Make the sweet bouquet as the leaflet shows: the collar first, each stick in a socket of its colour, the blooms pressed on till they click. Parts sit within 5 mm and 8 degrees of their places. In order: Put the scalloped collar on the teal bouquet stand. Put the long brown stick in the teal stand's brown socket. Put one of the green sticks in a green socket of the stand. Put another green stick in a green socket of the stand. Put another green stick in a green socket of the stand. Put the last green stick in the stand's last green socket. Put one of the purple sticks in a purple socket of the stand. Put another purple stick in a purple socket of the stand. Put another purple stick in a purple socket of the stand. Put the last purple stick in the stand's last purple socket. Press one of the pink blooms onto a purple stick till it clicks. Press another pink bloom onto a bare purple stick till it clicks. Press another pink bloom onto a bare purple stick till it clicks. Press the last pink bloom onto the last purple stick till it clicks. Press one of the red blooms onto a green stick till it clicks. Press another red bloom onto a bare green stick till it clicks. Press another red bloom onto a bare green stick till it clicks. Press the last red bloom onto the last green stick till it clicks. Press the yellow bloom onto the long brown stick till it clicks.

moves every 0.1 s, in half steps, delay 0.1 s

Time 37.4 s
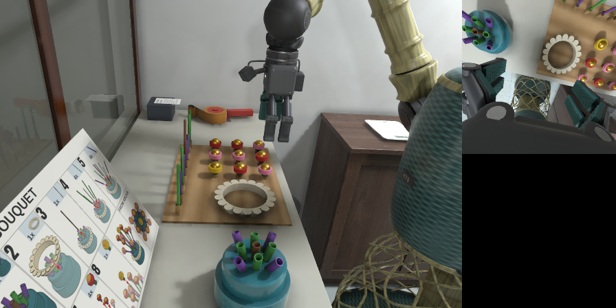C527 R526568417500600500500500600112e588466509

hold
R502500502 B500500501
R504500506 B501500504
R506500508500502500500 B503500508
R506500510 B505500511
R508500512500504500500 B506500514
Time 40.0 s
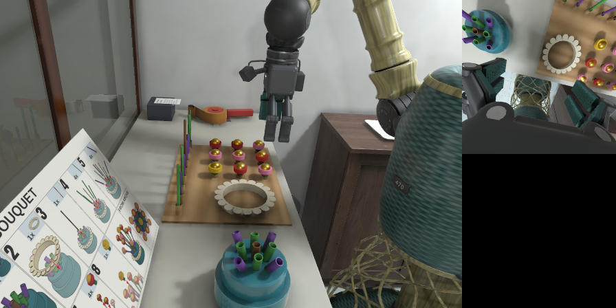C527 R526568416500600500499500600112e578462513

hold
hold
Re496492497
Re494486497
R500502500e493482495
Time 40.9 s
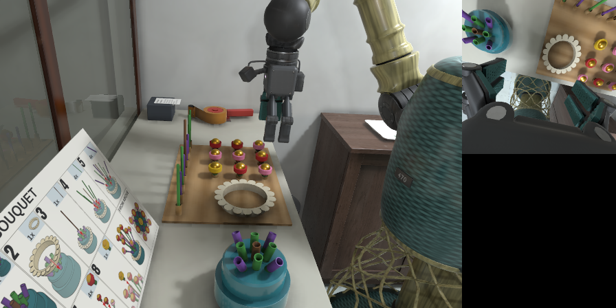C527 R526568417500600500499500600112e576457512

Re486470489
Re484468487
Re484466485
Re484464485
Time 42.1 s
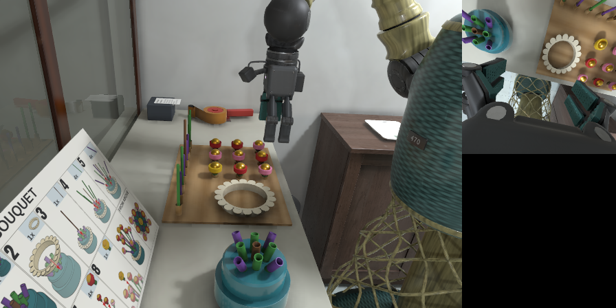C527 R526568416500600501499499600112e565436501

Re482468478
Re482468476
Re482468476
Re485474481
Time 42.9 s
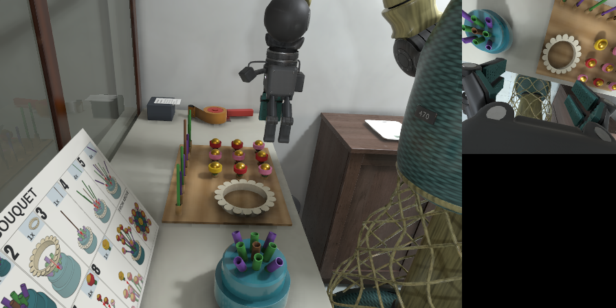C527 R526568417500600501499499600112e558424493

Re497492495
hold
hold
hold
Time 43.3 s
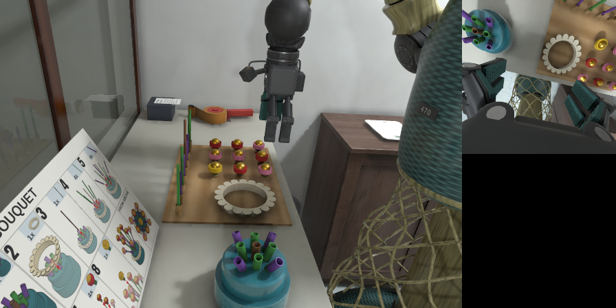C527 R527568416500600501500499600112e557422492

hold
R496496509
R493498525500500500460
R489520547500500500460
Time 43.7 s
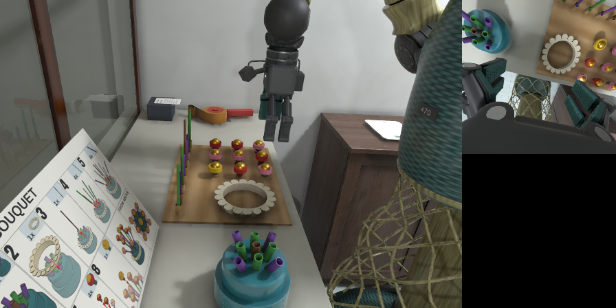C527 R526568418500600501499499600112e557422492

R484546566500498500460
R482564576500498500460
R482572578500498500471e468524519
R482578578e463530514
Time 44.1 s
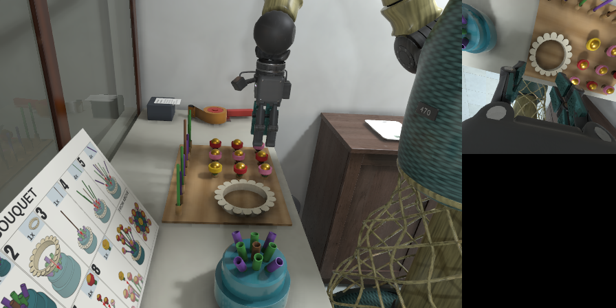C527 R522578432500600500498500600052e555425498

R482582576502498502500e463532503
R483586572502498502500e462536495
R483584568e460536486
R486582563500498500500
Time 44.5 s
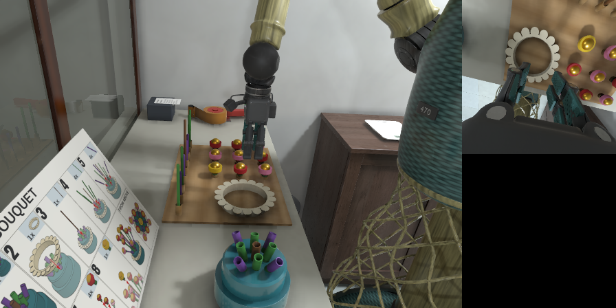C527 R519594447500600500497500600044e546433500

R488578553
R492564533
R497544514
R500524502502500502500
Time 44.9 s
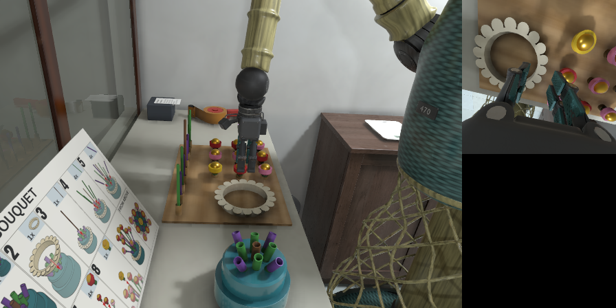C527 R516612458501600499496501600044e537442497

R500512500
R500504500
hold
hold
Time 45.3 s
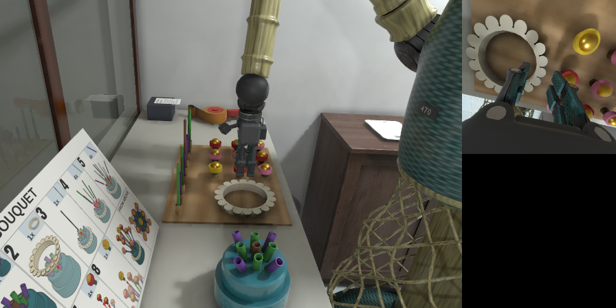C527 R516615458500600500496500600044e535443491

hold
hold
hold
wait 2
R500522500e485518491
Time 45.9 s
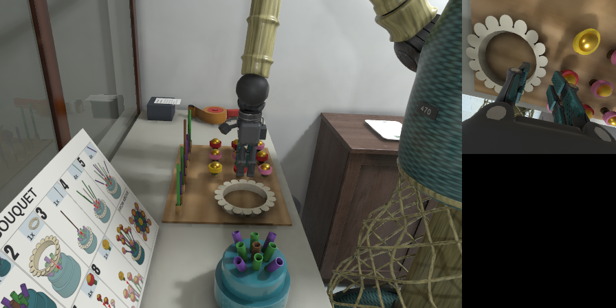C527 R516615458500600500496500600044e535443490

R498544500500500498500e473534473
R498552500e471538456
R498546500e478532453
R502526500
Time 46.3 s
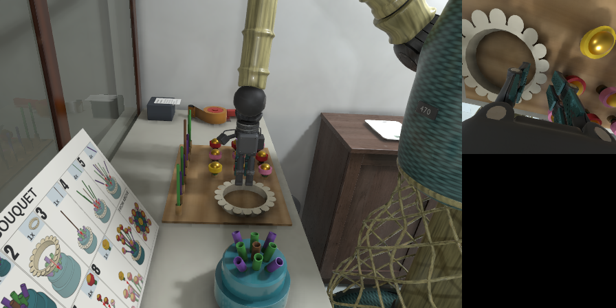C527 R516622458501600500496500600044e531449485

hold
hold
R500500500500500500466
hold
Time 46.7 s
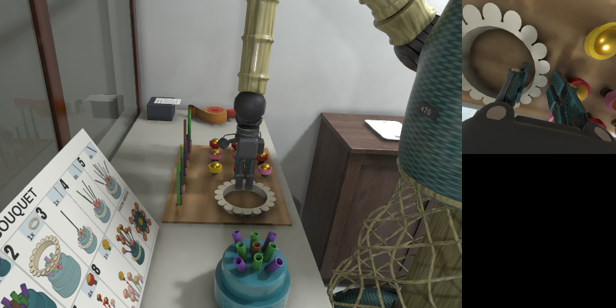C527 R516626459501600500496500600044e529451482

hold
hold
R500496498
R500480498
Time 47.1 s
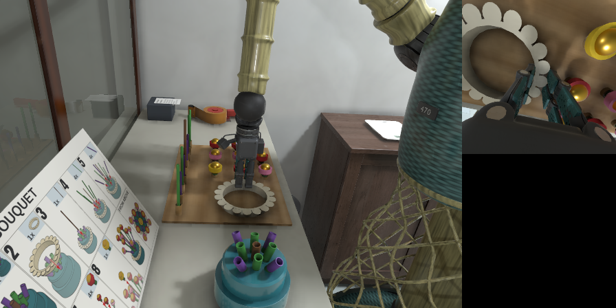C527 R516626458501600500496500600024e529451482

R500460498
R501434492
R502414480e541450575
R501412460e541454563
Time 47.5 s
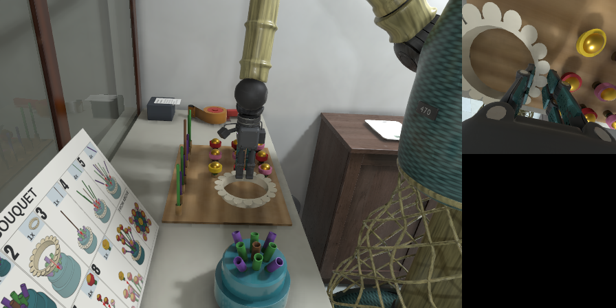C527 R516615457500600500496500600024e533445489

R499418439500500500500e534464535
R500430421e525474507
R500440411e517480487
R499452404e510488469
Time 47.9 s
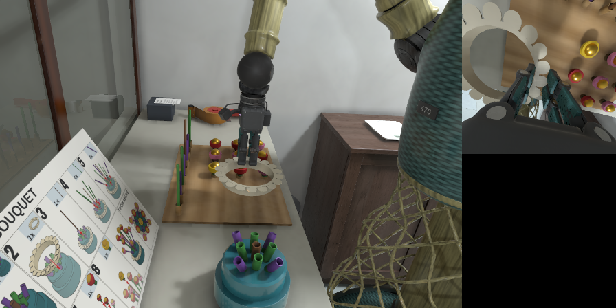C527 R516598443500600501496499600024e541436496

R500462400e503494460
R500470398e499500451
R501476396e496504444
R501482394e495508440
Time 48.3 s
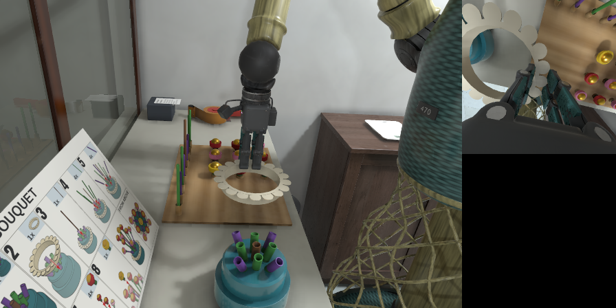C527 R516590422500600501496499600024e543434487

R501486394e494512436
R500492392498498502500e492516431
R499500394e491520429
R501508405e490524431
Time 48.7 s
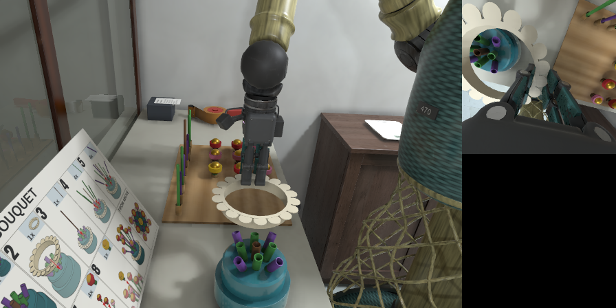C527 R516588399500600501495499600024e542437472

R501514417e491526437
R500520445e492524454
R499522471e493518472
R500518490
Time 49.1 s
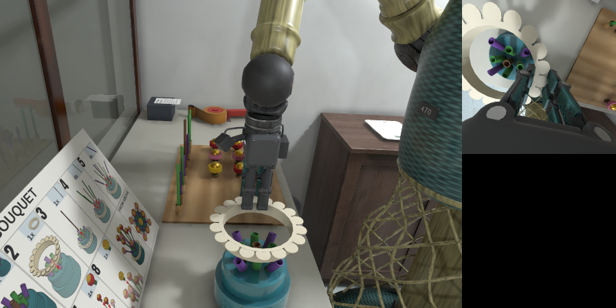C527 R516591383500600501495499600024e540442458

R500512498
hold
hold
hold
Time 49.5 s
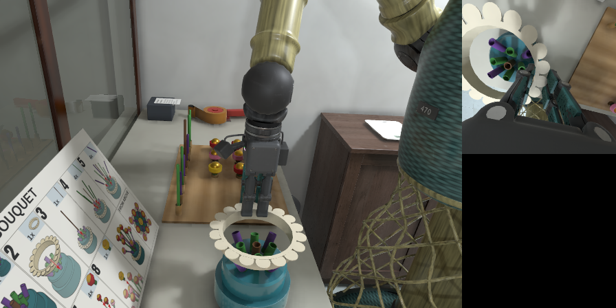C527 R516593382500600500495500600024e539444456

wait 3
R502508502500500498500
R503516505503500496500
R503526505
R502534502
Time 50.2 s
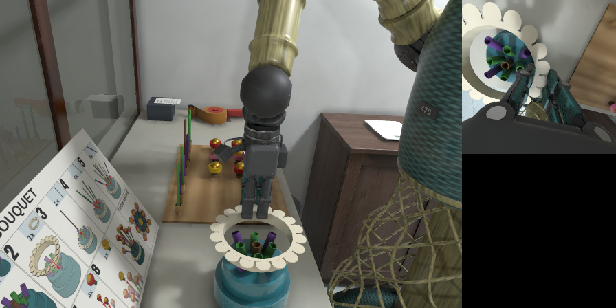C527 R516596383501600501495499600024e538445456

R502536500
R500534498
R500532500e490520486
R500530500e490518490
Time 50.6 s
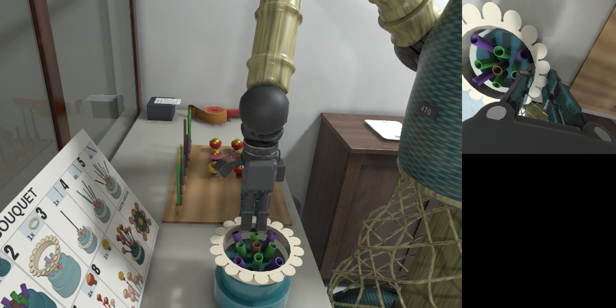C527 R517603383502600502495499600024e536449452

R500524500e494514489
R502518500e496510489
R502510500e497506493
Re500502498
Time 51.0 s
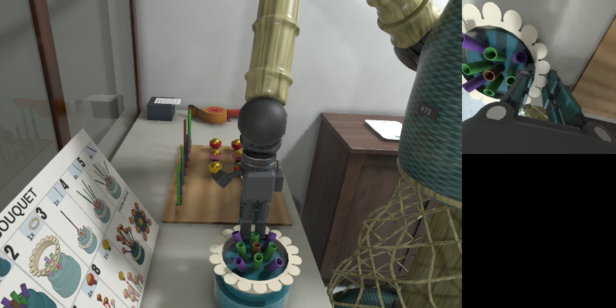C527 R517608383501600501495499600024e535452449

hold
hold
hold
hold
R502500500500500500510
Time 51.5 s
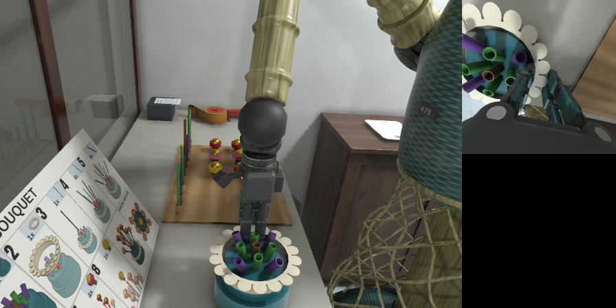C527 R517608383501600501495499600024e535453449

R502500500500500500508
hold
R500500498
hold
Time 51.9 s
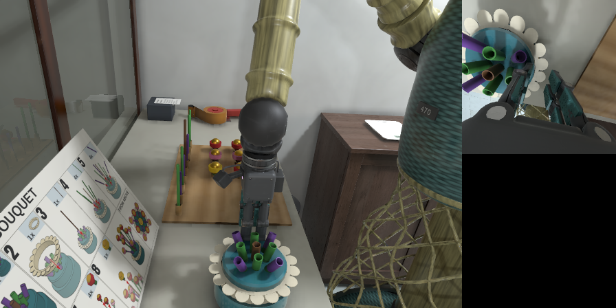C527 R517608383501600501495499600032e535453449

hold
R500480500
R500458500
R500436502e514466535
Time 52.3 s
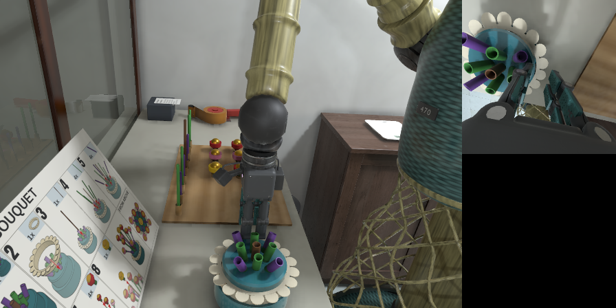C527 R517606383501600501496499600032e535452450

R495426507e514462547
R480428529e510462565
R468434553500500500494e508466581
R458446576e503474592
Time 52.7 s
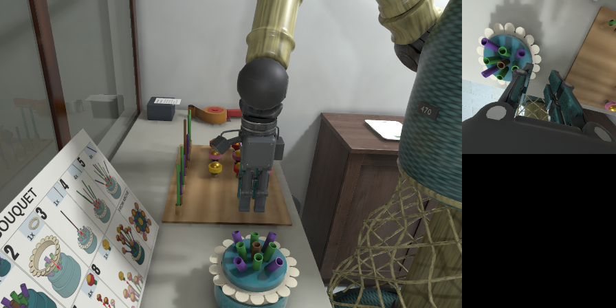C527 R514591387501600501495499600032e538444460

R453456587e501480594
R451464589e501486594
R449468590e501492592
R448474594e504496588
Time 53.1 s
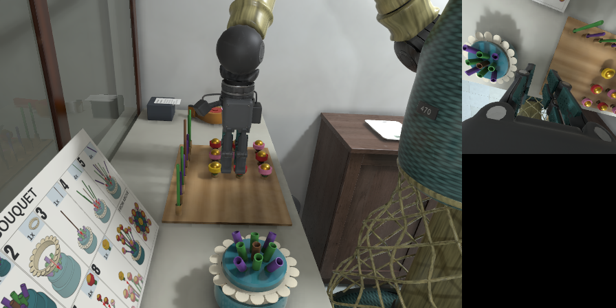C527 R504581406501600501495499600026e539439480

R448478596e504498586
R448480594500502502500e507502585
R446482594e507504581
R446486594e508510579
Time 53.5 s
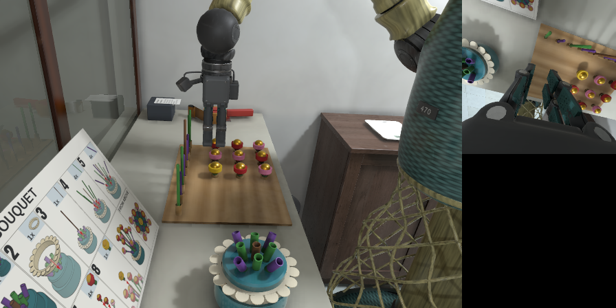C527 R494577424501600500496500600026e540439500

R446488596e507512574
R448490596e509514573
R448492596e510516569
R448496594502500502500e508520565
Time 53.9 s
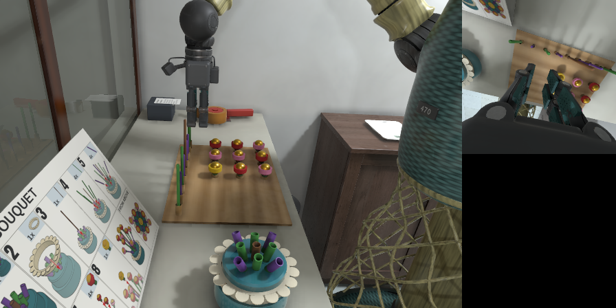C527 R481574448501600500496500600026e541442518

R448498594e507522562
R449504588e504522554
R457510578e500524543
R470518551
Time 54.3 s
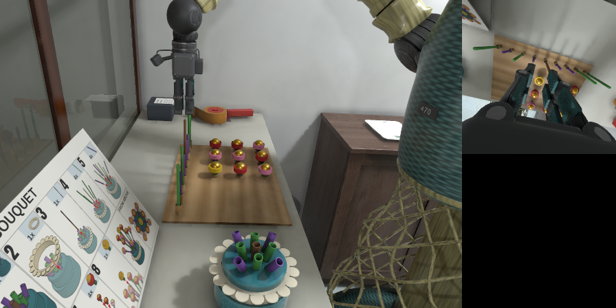C527 R470574468500600500496500600026e543447532

R485522526
R495518507
R500510500
R502504498
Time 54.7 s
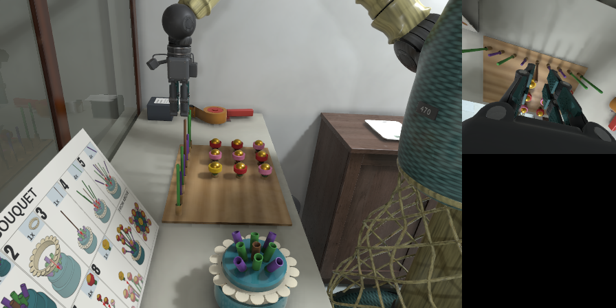C527 R467578473500600500496500600026e542450535

hold
R500500498
hold
hold
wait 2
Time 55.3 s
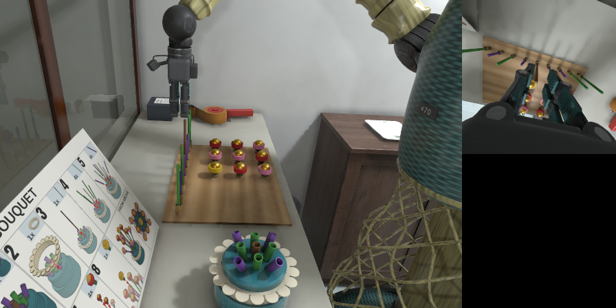C527 R467579473500600500496500600026e541451535

R500498498
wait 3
R500520498
R501540496498500498500
R501550496
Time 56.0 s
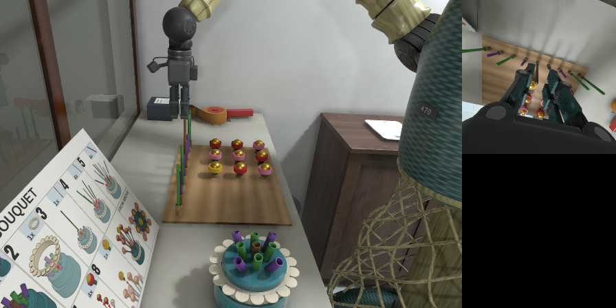C527 R467582473500600500496500600026e541451534

R500546498e481524494
R502526500e488516498
R502508500e496504499
hold
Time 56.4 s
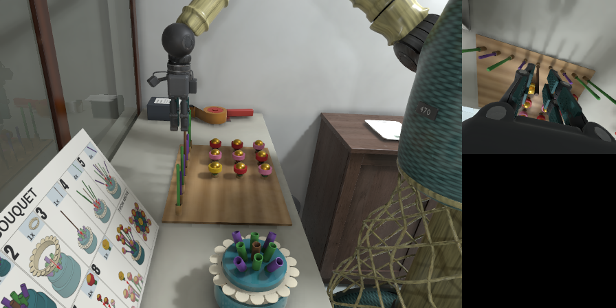C527 R467589473501600500496501600026e537456533

R500498498500500500474
hold
hold
hold
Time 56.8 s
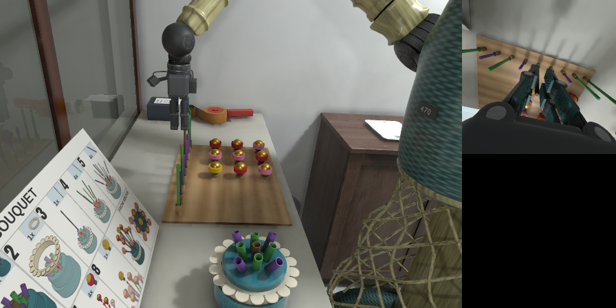C527 R467589472501600499496501600007e537455533

hold
hold
R500496500
R500480500
R500458498e517482507
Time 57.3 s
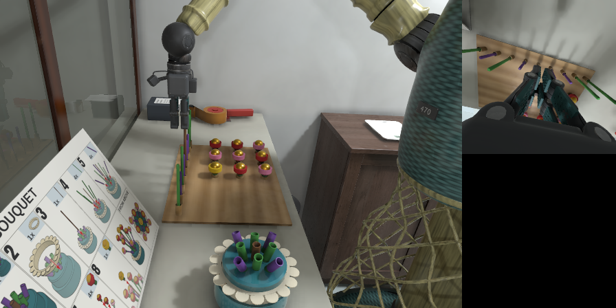C527 R467589473501600499496501600007e537455533

R503438492e523474508
R509430483e526470503
R518430457e523464486
R529436430e516460466
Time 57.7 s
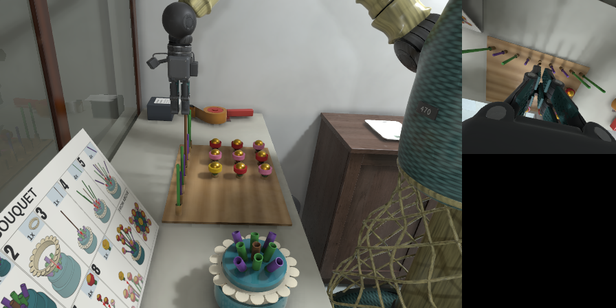C527 R467577471501600499496501600007e542450535

R537446411e509460451
R542454402e506464446
R545464400500500500500e505470442
R542468402e505472440
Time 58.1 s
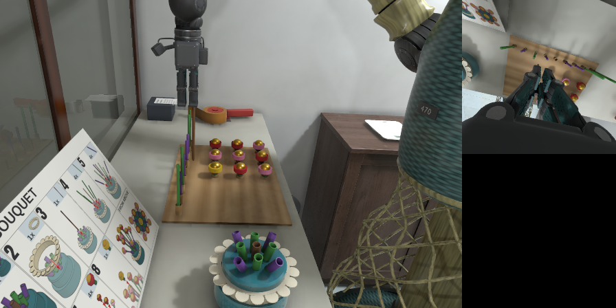C527 R475565453501600500496500600007e544441525

R543470398e503474438
R545472397e504476436
R545476397e504480434
R545478398e504482432
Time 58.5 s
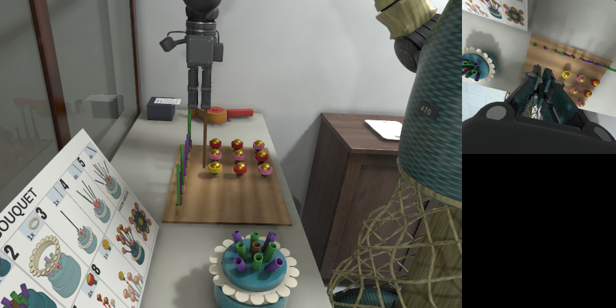C527 R486558429500600500496500600007e546435510

R543480398e505484430
R543482398e503486427
R545484397e505488428
R545486397e506490426
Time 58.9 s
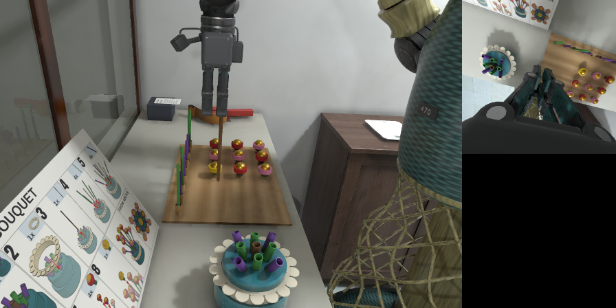C527 R495554407500600501496500600007e547431494

R545488397e508494424
R545490397e508496424
R546494395e508500422
R543496398e510504423
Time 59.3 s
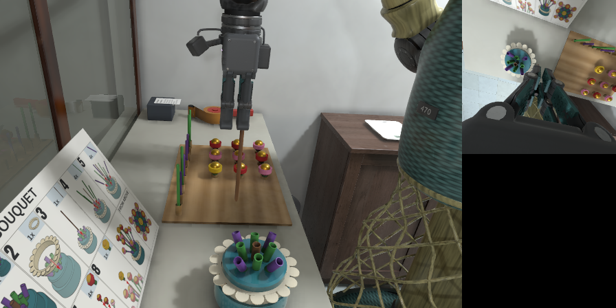C527 R504552387500600501496499600007e549429477

R541504408e509508428
R535510423e505510438
R521518453e499510459
R508522479e496510479
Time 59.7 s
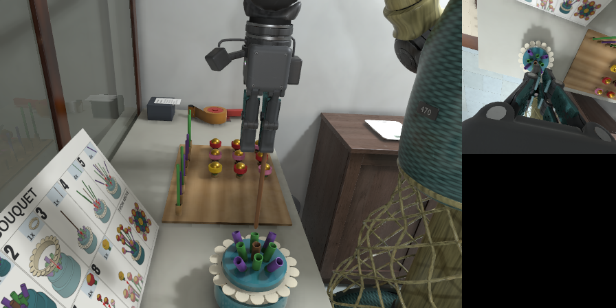C527 R513552367500600501496499600007e551431461

R501520496e493508493
R500514502500500502500e494504497
Re498502500
hold
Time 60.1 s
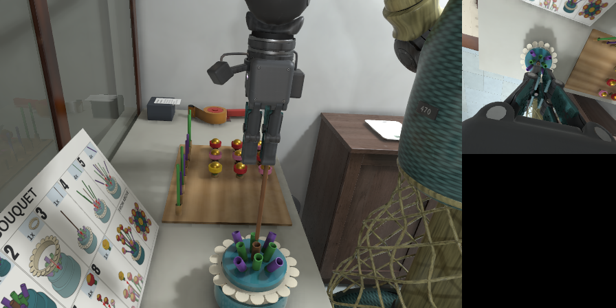C527 R514556364500600500496500600007e550432457

hold
hold
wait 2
R500500500
hold
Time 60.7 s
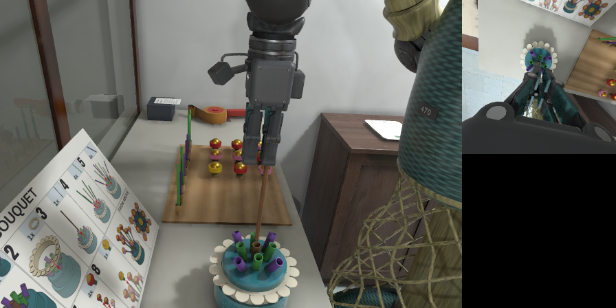C527 R514556364500600500496500600007e550432457

R500500502
hold
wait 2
R502508500500500498500
R502516502
